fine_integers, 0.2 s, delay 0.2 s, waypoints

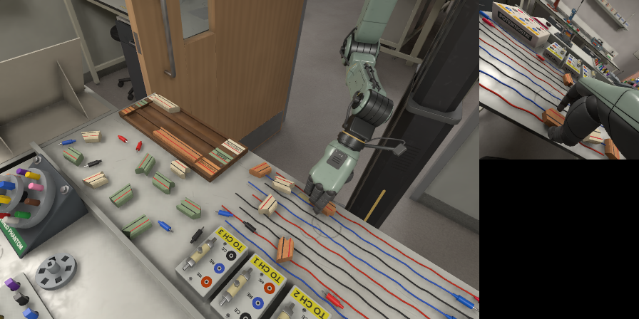R 30 347 26, 0 0 -100, 27 96 0, 23, tips 19 27 149, 20 86 150, 8 52 89, -13 49 80. Base. Camera 26 851 637, 32 -62 -72, -87 -49 3
2971,34668,2594,4218,31089,-34,2343,1913,2687,14888,1989,8643,14982,837,5238,8883,-1329,4865,7986,0,0,0

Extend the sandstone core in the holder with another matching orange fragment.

2873,34706,2286,4195,31178,-34,210,1917,3460,14906,2001,7807,15036,833,5263,8787,-1327,4863,7956,30,-1,-1
